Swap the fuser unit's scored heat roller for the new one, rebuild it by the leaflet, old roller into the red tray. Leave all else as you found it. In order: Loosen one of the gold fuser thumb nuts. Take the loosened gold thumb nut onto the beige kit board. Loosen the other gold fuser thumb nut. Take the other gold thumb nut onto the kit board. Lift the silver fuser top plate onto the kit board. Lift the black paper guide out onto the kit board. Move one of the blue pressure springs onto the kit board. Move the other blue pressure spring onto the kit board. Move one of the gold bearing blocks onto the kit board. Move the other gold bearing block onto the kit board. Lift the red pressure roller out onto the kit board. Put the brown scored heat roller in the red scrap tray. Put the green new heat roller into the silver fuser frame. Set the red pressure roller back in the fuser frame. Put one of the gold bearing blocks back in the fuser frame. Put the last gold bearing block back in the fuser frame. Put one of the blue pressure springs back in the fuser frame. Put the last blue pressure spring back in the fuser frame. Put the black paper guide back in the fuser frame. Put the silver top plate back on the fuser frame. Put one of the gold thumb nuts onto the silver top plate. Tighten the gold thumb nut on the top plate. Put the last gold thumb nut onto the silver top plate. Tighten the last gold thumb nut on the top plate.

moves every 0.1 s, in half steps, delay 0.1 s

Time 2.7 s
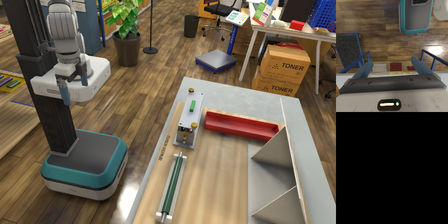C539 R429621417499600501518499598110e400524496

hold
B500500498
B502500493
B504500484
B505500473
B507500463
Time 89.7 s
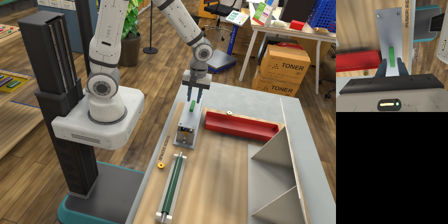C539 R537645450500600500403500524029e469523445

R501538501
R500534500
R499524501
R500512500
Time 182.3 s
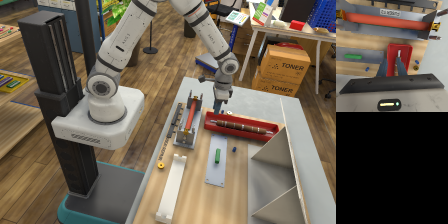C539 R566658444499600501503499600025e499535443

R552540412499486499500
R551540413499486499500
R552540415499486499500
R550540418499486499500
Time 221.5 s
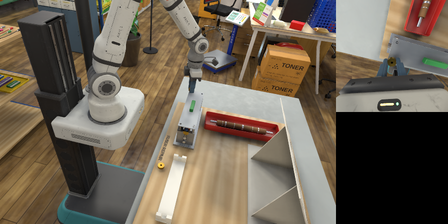C539 R538653482500600500491500400023e479527456

R500500500501622501500
R499500499501624501500
R499500499501624501500
R499500499501622501500
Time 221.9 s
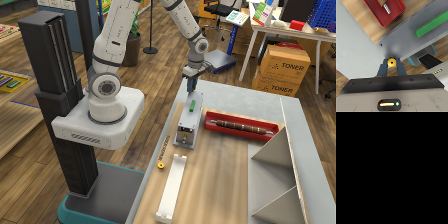C539 R538653482500600500417500444023e479527456

R499500499501622501500
R499500499501624501500
R496500499501624501500
R496500499501624501500
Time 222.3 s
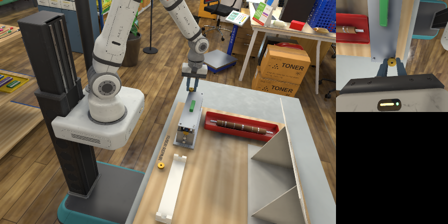C539 R538653482500600500402500518023e479527456

R496500499501624501500
R496500499501622501500
R494500500501622501500
R496500502501624501500
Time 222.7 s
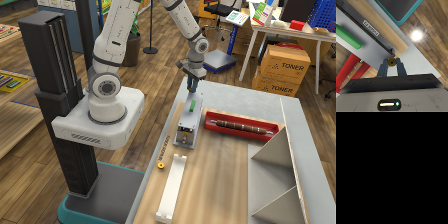C539 R538653482500600499462501592023e479527456

R496500502503624500500
R496500502503622500500
R496500502504622501500
R496500502504624501500
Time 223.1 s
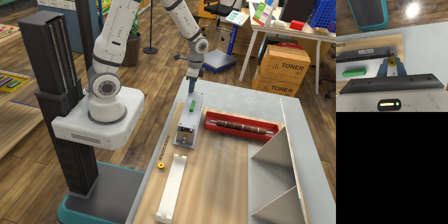C539 R538653481501600499548501588023e479527456

R497500503504624501500
R497500503503622500500
R497500503503622500500
R497500503503624500500
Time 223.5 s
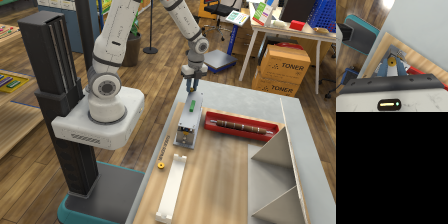C539 R538653481500600499596500529023e479527456

R497500503503624500500
R499500501503624500500
R499500501503614500500
R499500501503574500500
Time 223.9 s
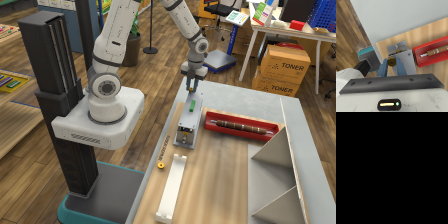C539 R538653481500600499582500443023e479527456

hold
hold
hold
R499500501500500500510
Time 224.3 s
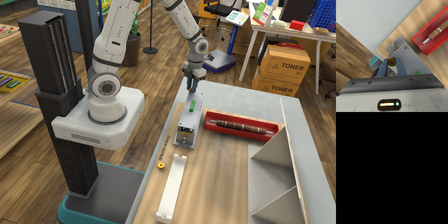C539 R538653481500600500560500420023e479527456

R499500501500500500509
hold
hold
hold
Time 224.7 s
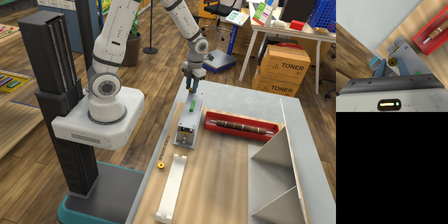C539 R538653482500600500560500420032e479527456

hold
R500500500500476500500
R500500500500430500500
R500500500500396500500
R500498500500384500500
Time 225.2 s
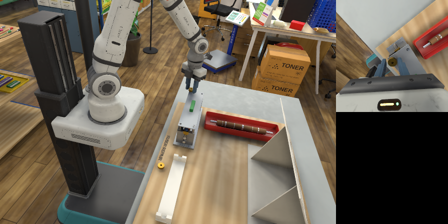C539 R538653482500600500582500443032e479527456

R500498500500384500500
R500500500499384499500
R500500500499382499500
R500500500499382499500
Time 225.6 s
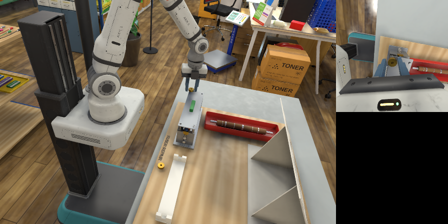C539 R538653482500600500597500524032e479527456

R500500500500384500500
R500500500500384500500
R500500500499384499500
R500500500499382499500
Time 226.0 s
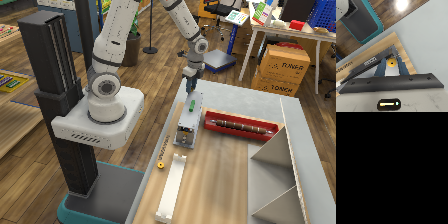C539 R538653482500600500547500588032e479527456

R499500499497382500500
R500498500497384500500
R500498500500384500500
R500500500500384500500
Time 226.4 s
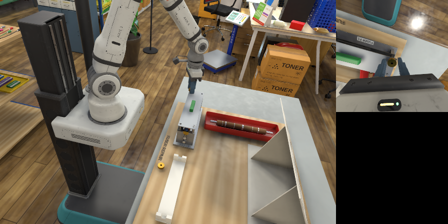C539 R538653482500600500475500597032e479527456

R500500500499384499500
R500500500499382499500
R500500500500382500500
R500500500500384500500
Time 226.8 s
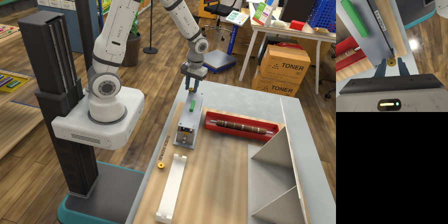C539 R538653482500600500406500535032e479527456

R500500500499384499500
R500500500499382499500
R500500500499382499500
R500500500499384499500
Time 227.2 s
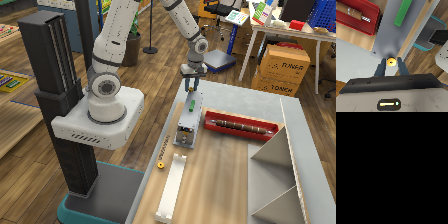C539 R538653482500600500412500453032e479527456

R499498499500384500500
R500498500500384500500
R500500500500408500483
R500500500499452499500
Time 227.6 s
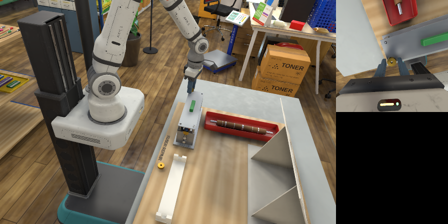C539 R538653482500600500466500406032e479527456

hold
hold
hold
hold
R500500500500526500500
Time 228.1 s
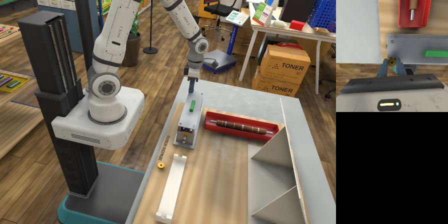C539 R538653482500600500486500401023e479527456

R500500500501570501500
R500500500501604501500
R500500500501616501500
R500500500501616501500
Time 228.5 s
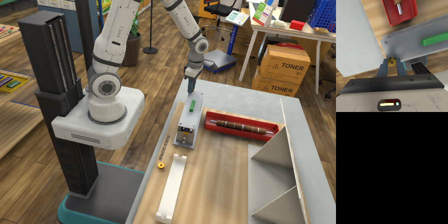C539 R538653482500600500446500416023e479527456

R499500499501616501500
R499500499500618500500
R499500499500618500500
R499500499501618501500
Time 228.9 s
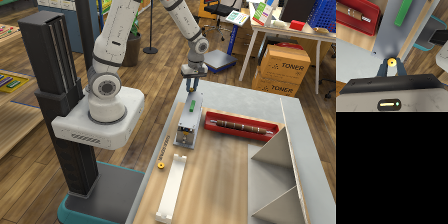C539 R538653482500600500401500485023e479527457

R499500499503616500500
R499500499503616500500
R496500499501618501500
R496500499501618501500
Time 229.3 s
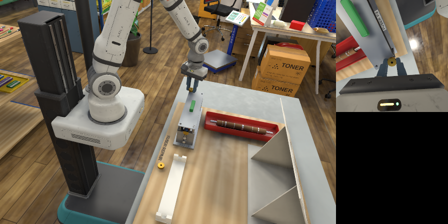C539 R538653482500600500423500564023e479527456

R496500499501616501500
R496500499501616501500
R494500500503618503500
R496500502503618503500
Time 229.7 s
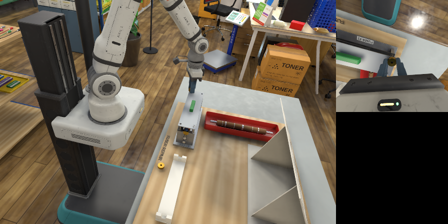C539 R539653482501600499496501600023e479527456

R496500502503616503500
R496500502503616500500
R496500502503618500500
R496500502503618500500
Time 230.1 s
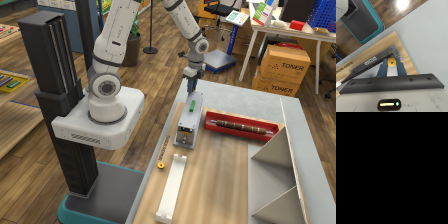C539 R538653481500600499579500561023e479527457

R497500503503616500500
R497500503503616500500
R497500503503616500500
R497500503503616500500
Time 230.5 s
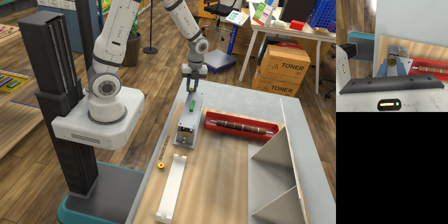C539 R538653481500600499600500491023e479527457

R497500503503618500500
R499500501503592500500
R499500501503546500500
hold
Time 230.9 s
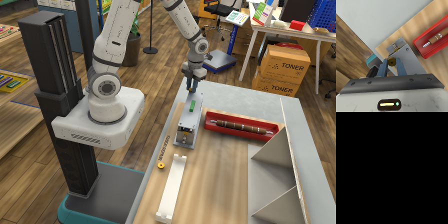C539 R538653481500600499564499424023e479527456

R499500501501502501500
hold
hold
R499500501500500500510
R499500501500500500509
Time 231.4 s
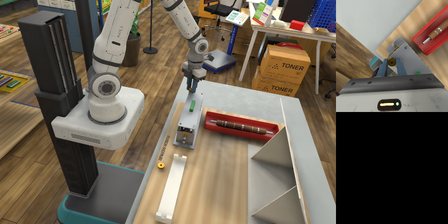C539 R538653481500600500560500420023e479527456

hold
hold
R500500500500474500500
R500500500500430500500
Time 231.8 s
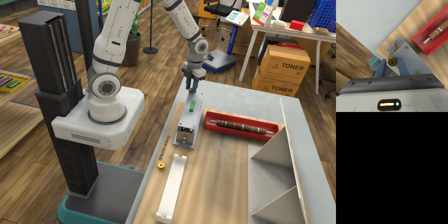C539 R538653482500600500561500421032e479527456

R500498500500396500500
R500498500500384500500
R500500500500384500500
R500500500499384499500
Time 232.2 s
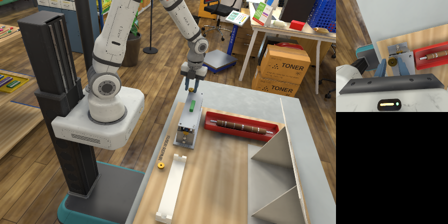C539 R538653482500600500598500482032e479527456

R500500500499382499500
R500500500499382499500
R500500500500384500500
R500500500500384500500
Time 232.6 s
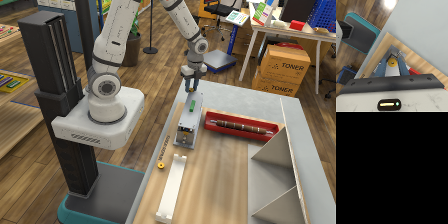C539 R538653482500600500579500562032e479527456

R500498500499384499500
R500500500499382499500
R500500500497382500500
R500500500497384500500
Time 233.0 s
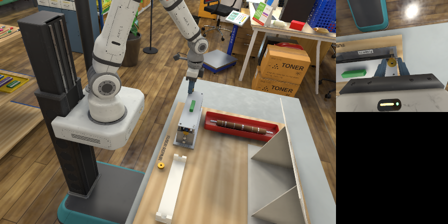C539 R538653482500600500517500599032e479527456

R500500500500384500500
R500500500500384500500
R500500500499384499500
R500498500499382499500
